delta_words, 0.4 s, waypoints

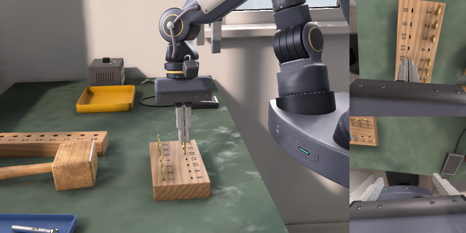R 75 176 1063, 0 100 0, -24 0 97, 110. L 11 328 844, 2 99 -15, -100 0 -9, 1. Camera 1200, -1 32 95, 100 3 0

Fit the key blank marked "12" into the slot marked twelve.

R right 0 L right 1 down 4 near 1 tipaway 0 close 1
